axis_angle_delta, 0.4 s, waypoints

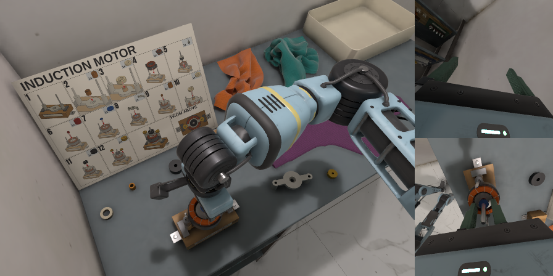R 432 -368 932, 0 1 -100, 62 -78 0, 31. L 172 197 652, 63 -16 -76, 18 98 -6, 110. Base. Camera 400 -170 1507, 8 -54 -84, -99 -15 0

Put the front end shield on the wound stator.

right position: -3.4 -2.1 1.3; rotation: 0.00 0.00 -1.00 4.0; gripper: 6.6
base: 0.0 0.0 0.0
